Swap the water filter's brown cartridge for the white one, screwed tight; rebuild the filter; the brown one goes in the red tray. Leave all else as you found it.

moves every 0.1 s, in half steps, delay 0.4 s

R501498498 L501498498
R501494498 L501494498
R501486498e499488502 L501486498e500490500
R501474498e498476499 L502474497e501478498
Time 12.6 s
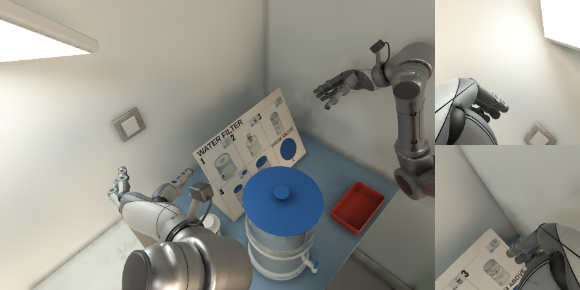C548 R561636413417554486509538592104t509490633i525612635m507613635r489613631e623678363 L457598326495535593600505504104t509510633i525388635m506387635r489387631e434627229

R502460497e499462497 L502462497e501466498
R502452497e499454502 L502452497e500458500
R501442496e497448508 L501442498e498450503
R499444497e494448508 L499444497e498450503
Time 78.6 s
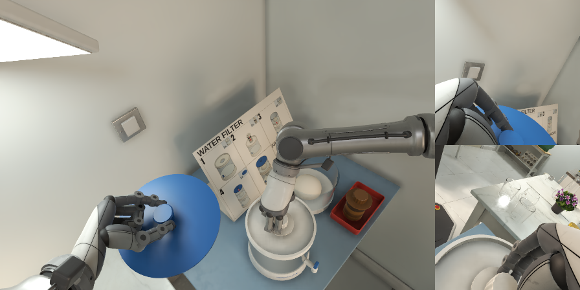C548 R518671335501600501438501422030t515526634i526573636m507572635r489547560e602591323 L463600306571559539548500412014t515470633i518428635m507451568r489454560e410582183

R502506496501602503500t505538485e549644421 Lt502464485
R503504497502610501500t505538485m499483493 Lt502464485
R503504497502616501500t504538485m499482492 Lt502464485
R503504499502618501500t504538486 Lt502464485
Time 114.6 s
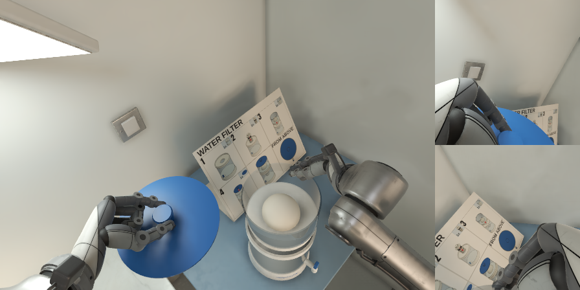C548 R530643353429564530558528576000t517542634i526552635m507560636r489563631e602652264 L463600306571559539548500412014t515470633i516428635m507451568r489454560e410583183

R502502490500500504500t503535482 Lt503464485
R508506493t503535482 Lt503464485
R510510498496500505500t503535482 Lt503464485
R513514501493500506500t503535482 Lt503464485
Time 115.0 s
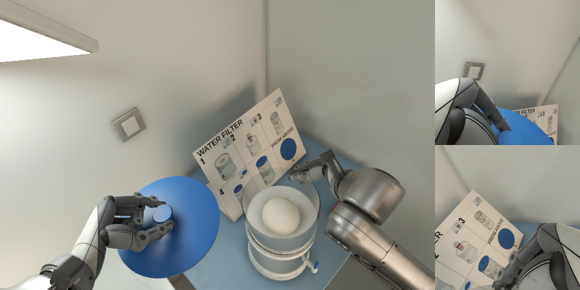C548 R530646352430564530558528577000t517542634i526552635m507560636r489564631e602653261 L463600306571559539548500412014t515470633i516428635m507451568r489454560e410583183

R511514505492500507500t503534483e511500501 Lt503464485
R511514505492500507500t503534482e509498504 Lt503464485
R509512504493500506500t502534482e505498504 Lt503464485
R506506501494500504500t502534482e500500504 Lt502464485
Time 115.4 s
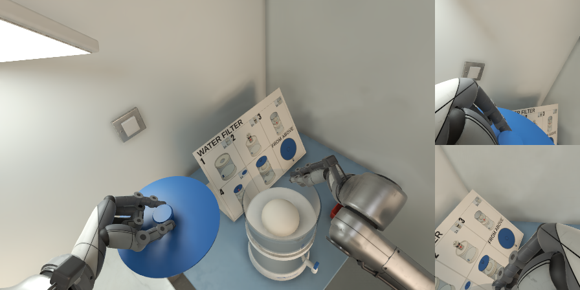C548 R531647351428563531558528577000t517542634i526553635m507560636r489563630e603654259 L463600306571559539548500412014t515470633i516428635m507451568r489454560e410583183

Rt502534482i494483491 Lt502464485
Rt502534482 Lt502464485
Rt502534483 Lt502464485
R502496496t502534483 Lt502464485
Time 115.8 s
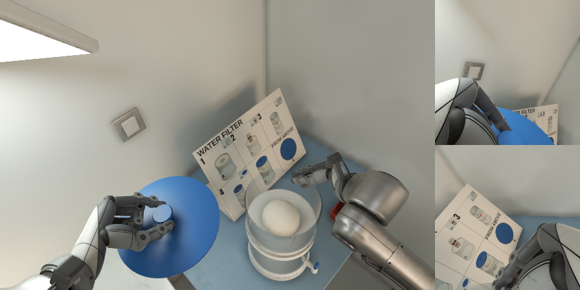C548 R532651353426561528556534575000t517543634i526553635m507560635r489562630e605654259 L463600306571559539548500412014t515470633i516428635m507451568r489454560e410582183

R499496497t502534483 Lt502464485
R498496499t502534483 Lt502464485
R498498499t502534483 Lt502464485
Rt502534483 Lt502464485
R501496498t502534483 Lt502464485
Rt502534483 Lt502464485
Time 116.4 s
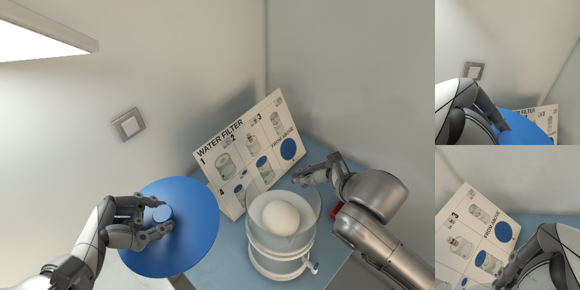C548 R532651353426561528557535575000t517543634i526553635m507560635r489562630e605654259 L463600306571559539548500412014t515470633i516428635m507451568r489454560e410583183

Rt502534483 Lt502464485
Rt502534483 Lt502464485
R499498497502500501500t501520492i496491496m499492497r500497499 Lt502464485
Rt500502500i500499500m500499500r500499500 Lt502464485
R501490498t500499500i501500500m500501500r500501500 L511500501t502464485
R501478498i501500500 L526508510499498502500t501464485
R501460498t500500499i500501499m500501499r500501500 L547518522498496504500t501464485
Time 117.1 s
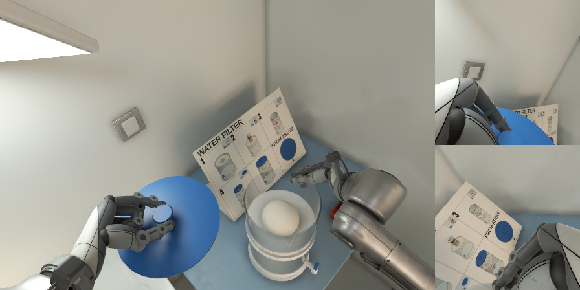C548 R532651353426561527556535575000t517542634i526552635m507560635r489562630e605654260 L463600306571559539548500412014t515470633i516428635m507451568r489454560e410583183

R501444498t500499499r500501500 L566524533498494505500t501464485
R506428501t499496499i500504499m500504499r500504500e484484543 L580530537496494505500t501464485
R513414506t499492500i500512500m500508499r500507500e486478555 L585532541497494507500t501464485
R528418520t498490501i501515501m500510500r500513501 L588534543497492507500t501464485
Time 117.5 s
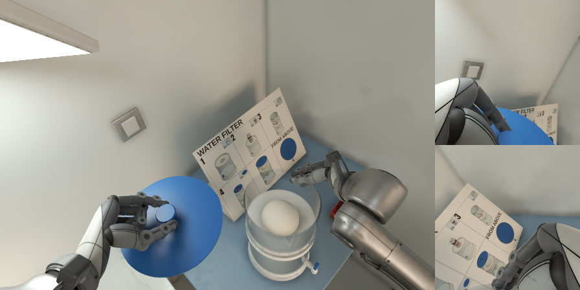C548 R531649353426561528556534575002t517540634i527555636m507562636r489564630e604653260 L465601307571559539548500412014t515470633i516428635m507451568r489454560e410583184

R550440540t498489501i500515501m500510501r500513501 L590534543497492507500t501464485
R561464550i498510501r500510501 L593534542495492506500t501464485
R560478547r500504500 L590536543495492506500t501464485
R544484533r500501500e526484525 L590534543497492507500t501464485
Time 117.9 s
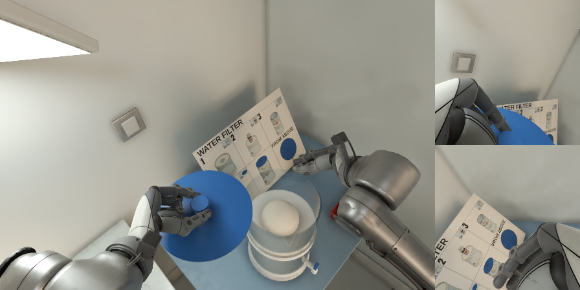C548 R532636353426561528556534575010t516536633i527560634m507567635r489568630e602651267 L479608314567562540552500414014t515470633i516428635m507451568r489454560e414586198

R524490515m499500500r500498500 L589534541497492507500t501464485
Rr500497500 L582538537497494507500t501464485
Rr500497500 L569546532498494505500t501464485
Rr500497500 L549550522t501464485e553536533
